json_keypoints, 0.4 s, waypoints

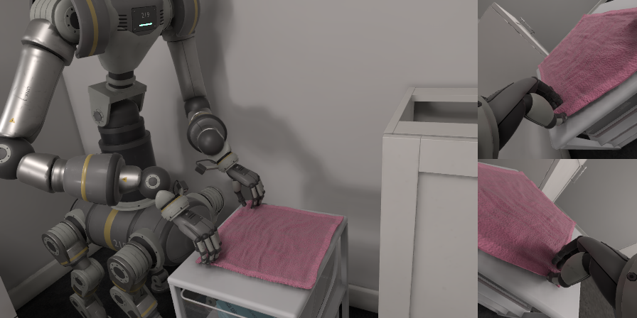R 507 -232 635, 5 0 -100, 100 5 5, 16, tips 12 25 105, 17 53 105, 3 53 105, -11 52 102, -24 54 92. L 479 -2 634, 5 1 -100, -100 -4 -5, 14, tips 12 -26 104, 18 -53 105, 3 -52 105, -10 -53 102, -23 -54 92. Camera 1005 -783 1152, -53 76 -37, 84 53 -12
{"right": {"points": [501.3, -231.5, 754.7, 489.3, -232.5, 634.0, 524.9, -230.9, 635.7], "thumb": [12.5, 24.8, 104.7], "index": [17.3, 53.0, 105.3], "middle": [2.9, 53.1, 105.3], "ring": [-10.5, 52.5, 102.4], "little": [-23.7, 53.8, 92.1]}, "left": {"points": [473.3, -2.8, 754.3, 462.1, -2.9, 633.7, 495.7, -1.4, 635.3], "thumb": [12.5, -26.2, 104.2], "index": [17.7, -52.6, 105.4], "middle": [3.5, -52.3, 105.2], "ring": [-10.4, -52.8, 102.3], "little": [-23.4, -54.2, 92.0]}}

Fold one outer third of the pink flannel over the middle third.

{"right": {"points": [506.3, -231.4, 752.7, 501.9, -232.2, 632.4, 522.4, -231.3, 633.4], "thumb": [13.5, 36.5, 101.9], "index": [17.3, 45.5, 103.6], "middle": [3.9, 48.0, 104.5], "ring": [-10.6, 43.8, 102.5], "little": [-23.5, 45.9, 92.1]}, "left": {"points": [478.6, -2.2, 752.1, 474.3, -1.8, 631.7, 494.3, -0.9, 632.7], "thumb": [13.3, -38.9, 101.2], "index": [17.6, -44.9, 103.4], "middle": [3.5, -47.7, 104.0], "ring": [-10.4, -46.3, 102.3], "little": [-23.4, -48.1, 92.0]}}
